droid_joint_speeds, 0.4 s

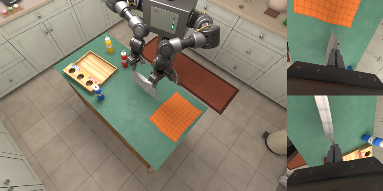R joints 123 -3 -116 86 -69 23 -75, 563 -27 210, 19 -7 -98, 93 -29 21, 3. L joints 119 18 -116 86 -67 19 51, 623 162 210, 20 -6 -98, 93 -30 21, 3. Torso joints 727. Base. Camera 1132 336 1093, -41 -21 -89, -45 89 1

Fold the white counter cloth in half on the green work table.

[0.00, 0.01, 0.00, 0.01, 0.00, 0.00, 0.00, 1.00, 0.00, 0.00, 0.00, 0.00, 0.00, 0.00, 0.00, 0.95, 0.000, 0.000, 0.000, 0.000]
